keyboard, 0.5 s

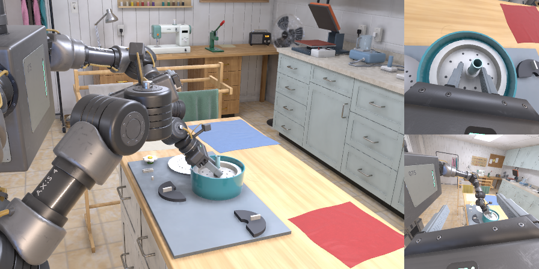R -115 213 808, -18 7 98, 91 -36 20, 110. L 67 630 1303, 72 69 8, 12 0 -99, 38. Base. Camera 713, 1 36 93, 100 -2 0

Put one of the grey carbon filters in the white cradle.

L> d3 r81 s7 j1
